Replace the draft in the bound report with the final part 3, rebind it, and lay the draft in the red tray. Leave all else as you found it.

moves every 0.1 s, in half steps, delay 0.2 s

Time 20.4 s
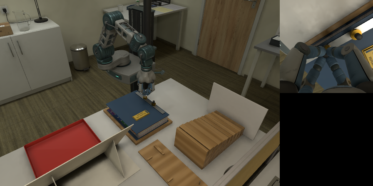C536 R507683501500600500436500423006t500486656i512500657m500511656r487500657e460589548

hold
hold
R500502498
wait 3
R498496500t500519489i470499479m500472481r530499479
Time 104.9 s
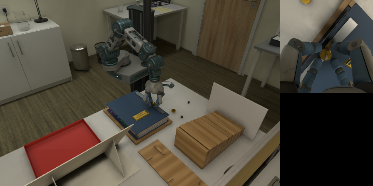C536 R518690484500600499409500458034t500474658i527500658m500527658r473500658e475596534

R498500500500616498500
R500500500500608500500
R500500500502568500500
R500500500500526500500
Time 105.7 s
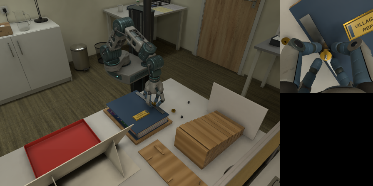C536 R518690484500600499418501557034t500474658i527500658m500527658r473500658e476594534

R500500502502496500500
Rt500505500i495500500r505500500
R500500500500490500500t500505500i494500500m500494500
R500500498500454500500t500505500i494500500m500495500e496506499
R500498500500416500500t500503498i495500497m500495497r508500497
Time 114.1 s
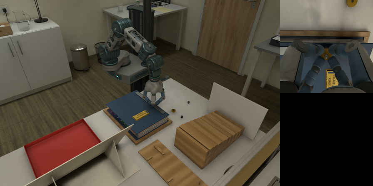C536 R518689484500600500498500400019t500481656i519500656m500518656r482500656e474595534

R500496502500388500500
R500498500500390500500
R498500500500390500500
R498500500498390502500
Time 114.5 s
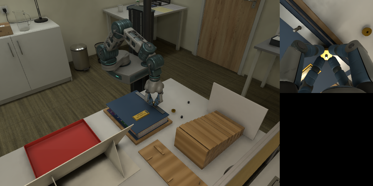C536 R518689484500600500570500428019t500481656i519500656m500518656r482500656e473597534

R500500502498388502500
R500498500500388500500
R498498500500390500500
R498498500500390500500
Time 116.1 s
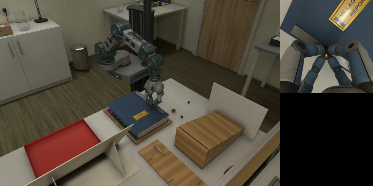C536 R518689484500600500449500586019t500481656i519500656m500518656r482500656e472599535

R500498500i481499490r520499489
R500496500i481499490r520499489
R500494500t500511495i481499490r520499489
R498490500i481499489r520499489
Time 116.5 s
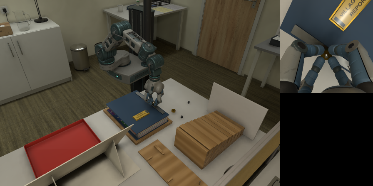C536 R518689484500600500449500586019t500481656i519500656m500518656r482500657e472599535

R498484500i481499489r520499489
R500478498i481499490r520499489
R504476499500502500500i481498490r520498489
R511478504500504500500i481498490r520498489
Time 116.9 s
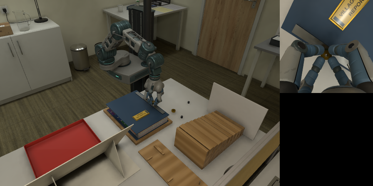C536 R518687484500600500449500586019t500481656i519500656m500518656r482500657e472599535

R526484509500510500500i481498490r520498489
R544492516500518500500i481498490r520498489
R563504520500526500500i481498490r520498489
R578514526500532500500i481498490r520498489
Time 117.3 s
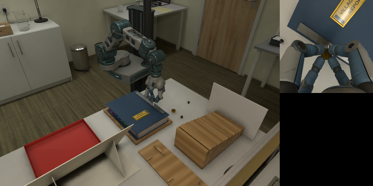C536 R520682485500600500453501588019t500481656i519500656m500518656r482500657e473598536

R585524528500536500500i481498490r520498489
R589530530500536500500i481498490r520498489
R587538530500536500500i481498490r520498489
R589544530500536500500i481498490r520498489
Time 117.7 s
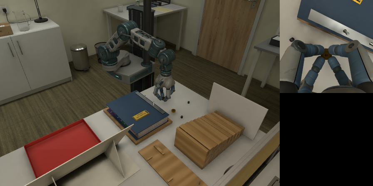C536 R535685490500600500473500596019t500481656i519500656m500518656r482500657e483600535

R583546527500534498500i481498490r520498489
R574548524500530498500i481498489r520498489
R557546520500524498500i481498489r520498489
R541544514500518500500i481498490r520498489
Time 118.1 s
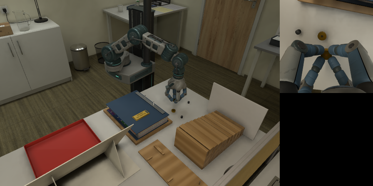C536 R554694496500600500499500600019t500481656i519500656m500518656r482500657e497607535

R524538508498510500500i481498490r520498489
R509532502i481498490r520498489
R502522502500500498500i481498490r520498489
R500516500i481498490r520498489
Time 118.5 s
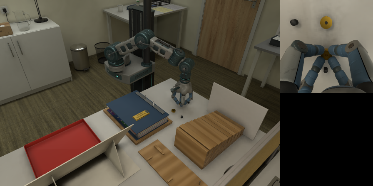C536 R563703499499600500513500599019t500481656i519500656m500518656r482500657e506612534

R500510500i481498489r520498489
R498506500i481497489r520497489
Ri481497489r520497489
Ri481497490r520497489
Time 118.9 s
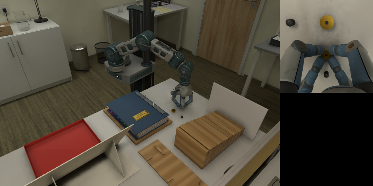C536 R563707499500600500513500599019t500481656i519500656m500518656r482500657e506614534

Ri481497490r520497489
Ri481497490r520497489
Ri481497490r520497489
Rt500508496i485498492m500486493r515498492
Rt500503499i495499498m500495498r505499498
Rt500499500i501500500m500501500r499500500
Rt500497500i503500500m500503500r497500500
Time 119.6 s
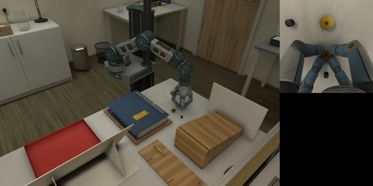C536 R563707499500600500513500599019t500481656i519500656m500518656r482500657e506614534

Rt500495500i505500500m500505500r495500500
Rt500488500i512500500m500513500r486500500
Rt500489501i511500501
Rt500493501i508500501m500509501r491500501
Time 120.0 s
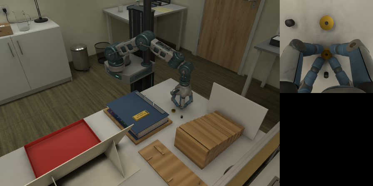C536 R563707499500600500513500599027t500477656i523500656m500522656r478500657e506614534

hold
Rr499500500
Rt500495500i506500500m500506500r495500500
R500496500
R500490500t500495500
R498480500m500502500
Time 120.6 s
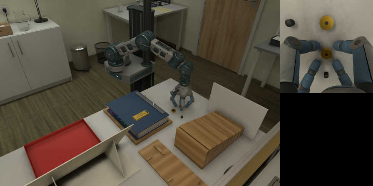C536 R563707499500600500513500599048t500467657i533500657m500533657r466500658e506614534

R494470499
R479462498
R462454495
R444450493
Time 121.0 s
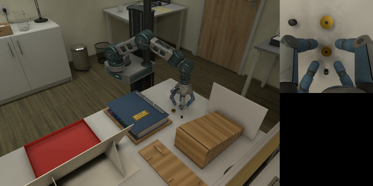C536 R563703499500600500513500599057t500462657i538500657m500538657r462500658e505612534

R429448491
R418450489
R412452489
R410454489
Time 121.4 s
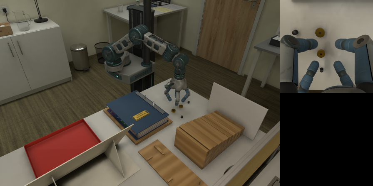C536 R552694497501600499513501599057t500462657i538500657m500538657r462500658e495605536

R408454489
R408460487e429478514
R408472487
R414488488
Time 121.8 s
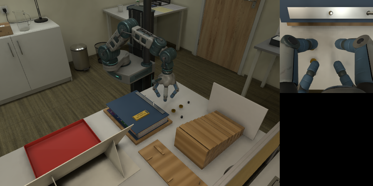C536 R534684495501600499513501599057t500462657i538500657m500538657r462500658e480596539

R429502491
R450520493
R467532496
R485538497
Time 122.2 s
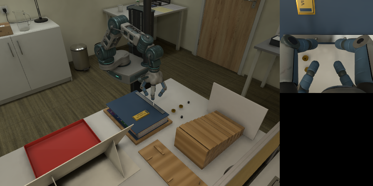C536 R516680492501600499513501599057t500462657i538500657m500538657r462500658e467593542

R494536499
R500530500
R500526500
R500518500
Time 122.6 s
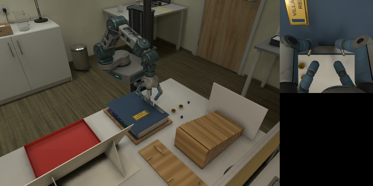C536 R512688492500600500513500599057t500462657i538500657m500538657r462500658e466594541

R500512500
hold
R500502502
hold
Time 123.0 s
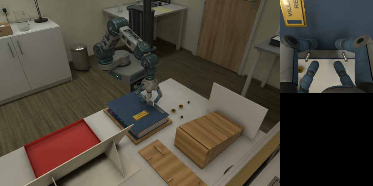C536 R512692492500600500513500599057t500462657i538500657m500538657r462500658e467596540

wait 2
Rt500512500i489500500m500489500r512500500
hold
Rt500512500i488500500m500488500r513500500
Rt500512500i488500500m500491500r501500499
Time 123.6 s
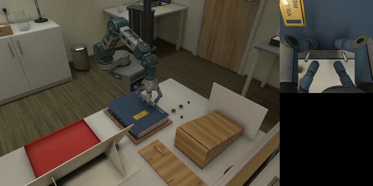C536 R512692492500600500513500599054t500464657i537500657m500537657r464500658e467596540

R498502498t500505500i490500500m500501500r499500499
Rt500505497i492500496m500489495r513500494
Rt500516490i476500485m500469483r533500484
Rt500526482i462500470m500453468r546500469
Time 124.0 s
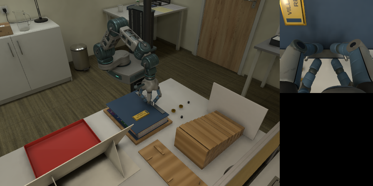C536 R512692492500600500513500599033t500478658i523500658m500530659r470500658e467596540

Rt500527481i460500467m500454465r543500467
R500500500i461500468m500459468
R498498500
R498494500t500525483i463500471m500461471r541500470
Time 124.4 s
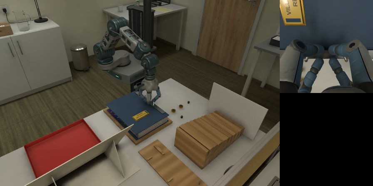C536 R512692492500600500513500599023t500480655i520500655m500522655r478500655e467596540

R500490500t500520488i469500479m500468479r534500478
R502484500t500518489i472500481m500470481r532500480
R500480500
R500478500
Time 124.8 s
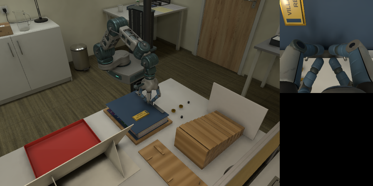C536 R512690492500600500513500599023t500480655i520500655m500522655r478500655e467595540

R500476500t500521487i468500477m500466477r536500476
R500476500t500524485i464500473m500462473r539500472
R500476500t500527482i461500468m500459468r543500467
R500476500
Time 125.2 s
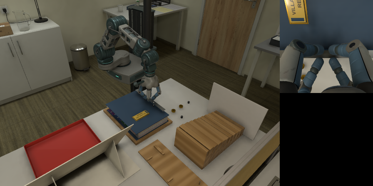C536 R512686492500600500513500599023t500480655i520500655m500522655r478500655e466594541

R500478500
R500480500
R500486500
R500490500
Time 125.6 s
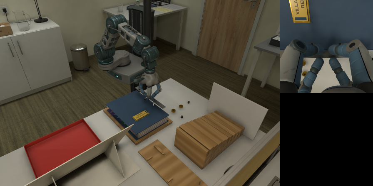C536 R512681492500600500513500599023t500480655i520500655m500522655r478500655e465593542

hold
hold
R500498500
hold
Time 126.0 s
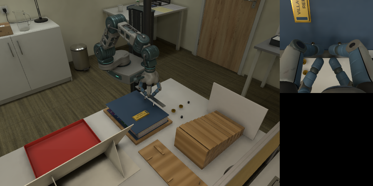C536 R512680492500600500513500599023t500480655i520500655m500522655r478500655e465592542

hold
R503498504500504500500
R509498504500510500500
R518496509500518500500
R527494513500526500500
R534494518500532500500
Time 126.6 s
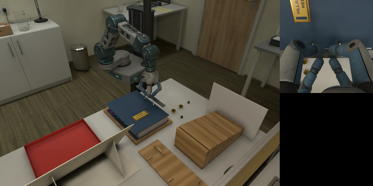C536 R513679492500600500516500599023t500480655i520500655m500522655r478500655e465592542

R538496519500536500500
R540502519500538500500
R540506519500540500500
R540510519500538500500
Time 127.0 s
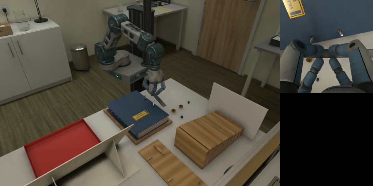C536 R519678495500600500537500593023t500480655i520500655m500522655r478500655e469592543

R540512519500538500500
R540514519500538500500
R540514519500540500500
R540514519500540500500
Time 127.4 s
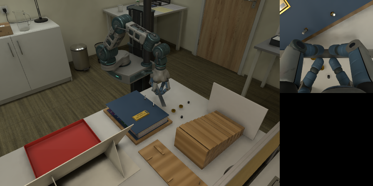C536 R528680499500600500562501579023t500480655i520500655m500522655r478500655e474593543

R541514521500538498500
R540514519500538498500
R541514521502538500500
R540514519502538500500
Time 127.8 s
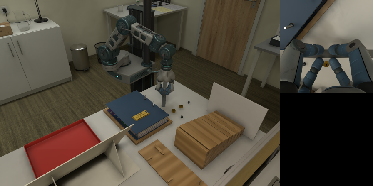C536 R536684503500600499582501558023t500480655i520500655m500522655r478500655e480595543

R540518519500538500500
R538522519500540498500
R538530519500540498500
R540538519500538500500e533524500
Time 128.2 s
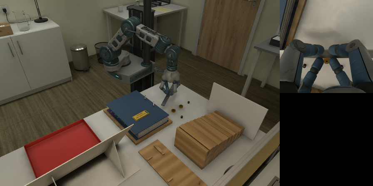C536 R545687507500600500594500533023t500480655i520500655m500522655r478500655e487597543

R540542519500538500500e538530497
R536544517500534500500
R529544515500530498500
R520542510500520498500
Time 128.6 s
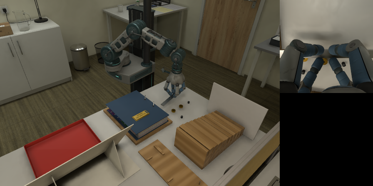C536 R553695511500600500600500505023t500480655i520500655m500522655r478500655e494601542

R514538508500512498500
R507532503500506500500
R502524502
R500516500
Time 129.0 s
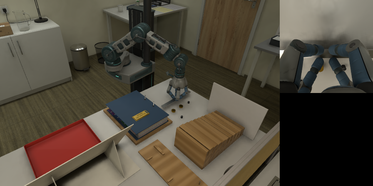C536 R558704514500600500599500488023t500480655i520500655m500522655r478500655e500606542

R498510500
R498506500
R498504500t500526483i461500469m500460469r542500468
Rt500517489i472500480m500470480r531500479
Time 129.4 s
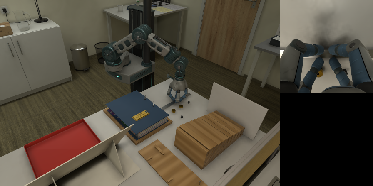C536 R558708514500600500599500487023t500480655i520500655m500522655r478500655e501608541

R500500500t500497499i497500496m500496496r505500496
Rt500482502i517500502m500515502r485500502
Rt500479503i521500503m500519502r481500502
Rt500481503i522500503m500521503r479500503
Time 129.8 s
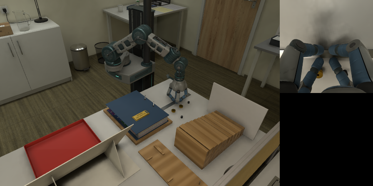C536 R558708514500600500599500487023t500480654i520500655m500522655r478500655e501608541

Rt500493501i511500501m500511501r489500501
Ri503500501m500503501r497500501
Rt500501500i499500500
hold
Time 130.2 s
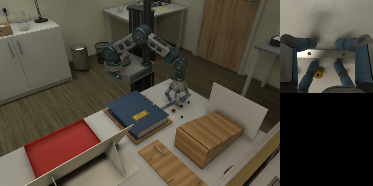C536 R558708514500600500599500487063t500459657i541500657m500540657r460500657e501608541

Ri499500500m500499500
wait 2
R500496500
R500490500
R500478500
R498466500
R496450501500502500500
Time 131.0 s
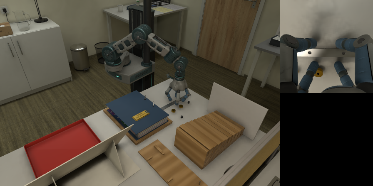C536 R558706514500600500599500487061t500460657i540500657m500540658r460500658e501607542

R490438502
R477430507500504500500
R461430510500506500500
R443440511500510500500
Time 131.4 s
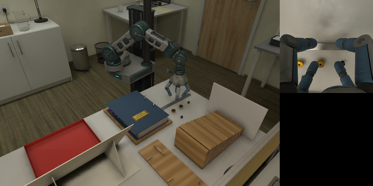C536 R557696514500600500599500486061t500460657i540500657m500540658r460500658e498603543

R435454511500514502500
R439466510500522502500
R451474508500528500500
R462484505502532500500
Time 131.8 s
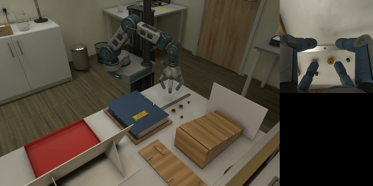C536 R545684516500600499598500478061t500460657i540500657m500540658r460500658e486594547

R472488503502536502500
R478492502500538502500
R482492501500538500500
R482494501500538500500
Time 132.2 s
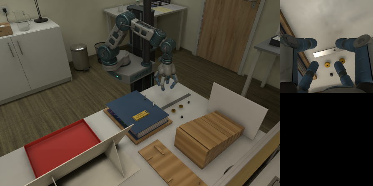C536 R538681517500600500589500455061t500460657i540500657m500540658r460500658e478591549

R484494499500538500500
R486494501500538500500
R486494501500538500500
R488494500500536500500
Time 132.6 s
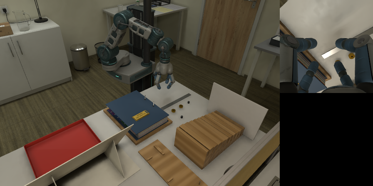C536 R534679517500600499573499432061t500460657i540500657m500540658r460500658e475589551

R488494500502536500500
R486496501502538500500
R485496499500538500500
R488496500500538500500
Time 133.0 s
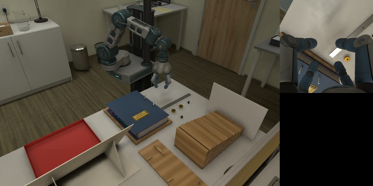C536 R531678517500600500552500415061t500460657i540500657m500540658r460500658e473588551

R488494500500538500500
R487494498500538500500
R487496498500536500500
R488496500500536500500
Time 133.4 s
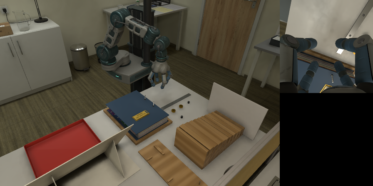C536 R529677517500600500526500404061t500460657i540500657m500540658r460500658e471587552

R490496500500538500500
R490496500500538500500
R489496498500538500500
R487496498500538500500e490506502
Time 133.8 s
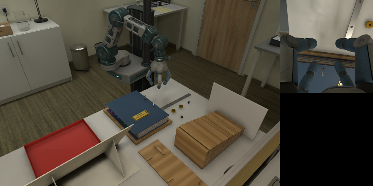C536 R526677517500600500499500400061t500460657i540500657m500540658r460500658e469586553

R487496498500538500500
R489496498500536500500
R491496498500536500500
R489498498502538500500
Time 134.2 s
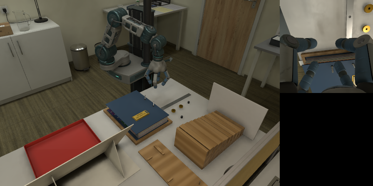C536 R524676517500600499471499404061t500460657i540500657m500540658r460500658e466587553

R489498498500538500500
R491496498500538500500
R495496497500536498500
R495496495502536498500
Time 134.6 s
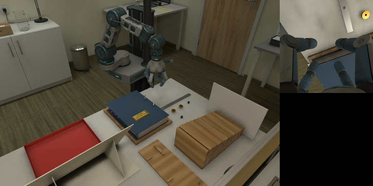C536 R522675516500600500446500416061t500460657i540500657m500540658r460500658e465586554

R497498493501538496500
R500498492499538496500
R500498492499538496500
R500498492499536494500
